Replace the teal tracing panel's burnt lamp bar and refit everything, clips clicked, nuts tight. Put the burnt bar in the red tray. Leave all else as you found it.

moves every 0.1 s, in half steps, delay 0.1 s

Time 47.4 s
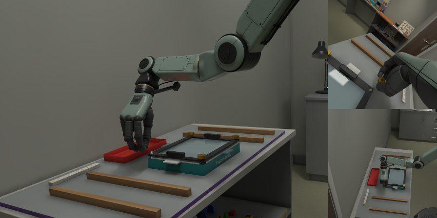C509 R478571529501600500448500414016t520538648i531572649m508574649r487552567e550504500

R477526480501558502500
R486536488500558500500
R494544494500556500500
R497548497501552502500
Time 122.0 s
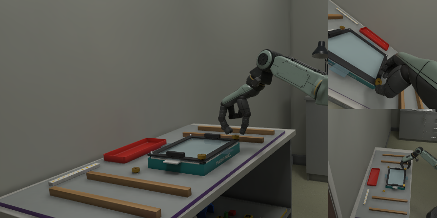C509 R559570566500600500422500563032t519531649i531581650m509582650r486548579e624534475

R497502497502564499500
R497502497502564499500
R499504498501564497500
R499504498499564498500
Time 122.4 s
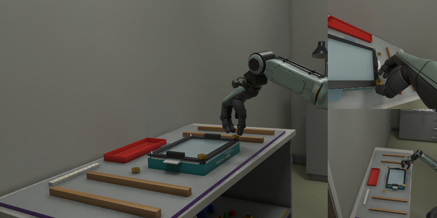C509 R559570566499600500461499592032t519531649i531581650m509582650r486548579e623535469

R497502499499566498500
R497502499499570498500
R497504499499572498500
R497504499501574497500
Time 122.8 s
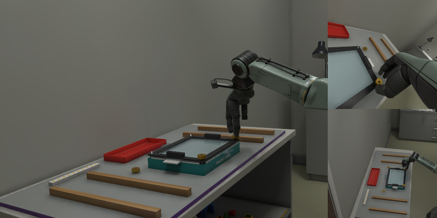C509 R559570566499600500511500599032t519531649i531581650m509582650r486548579e616533471

R497506499499576498500
R499512498499580498500
R500516500499580496500
R500516500497578497500
